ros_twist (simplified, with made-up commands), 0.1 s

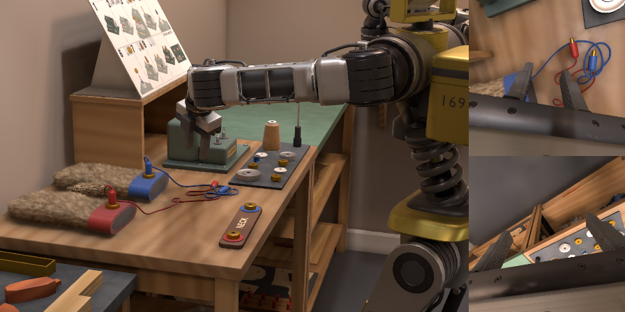R 301 -355 1042, 0 0 -100, 0 100 0, 110. L 587 12 907, 27 -26 -92, -95 10 -31, 41. Base. Camera -531 1481 1453, 54 -79 -29, -82 -57 2

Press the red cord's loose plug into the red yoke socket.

right_twist: {linear: {x: 0.000, y: 0.000, z: 0.000}, angular: {x: 0.00, y: 0.00, z: 0.00}}
right_gripper: {position: 0.110}
left_twist: {linear: {x: -0.038, y: -0.064, z: -0.021}, angular: {x: -0.85, y: 0.36, z: 0.68}}
left_gripper: {position: 0.044}
cmd_vel: {linear: {x: 0.000, y: 0.000}, angular: {z: 0.00}}
